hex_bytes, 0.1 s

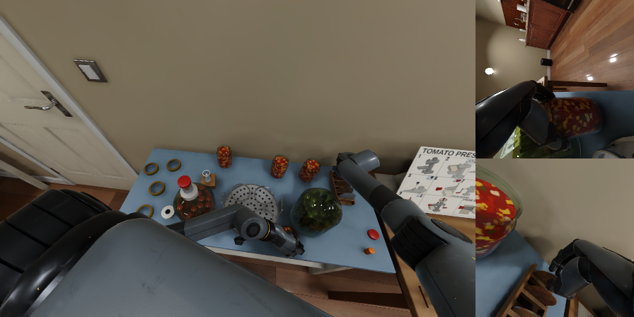R 504 696 459, 25 97 -6, 13 2 99, 15, tips 17 31 124, 25 62 124, 6 62 125, -13 40 67. L 183 678 148, 48 76 43, -67 0 74, 68, tips 15 -2 124, 27 -88 125, 6 -85 124, -14 -42 57. Base. Head 25 53. Camera 769, 0 80 60, 100 0 0

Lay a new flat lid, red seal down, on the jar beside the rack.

800800800800800800D7980080080080080080080080080080080080080080080080080080071A81680280A800800800800800800800800800800800800800800
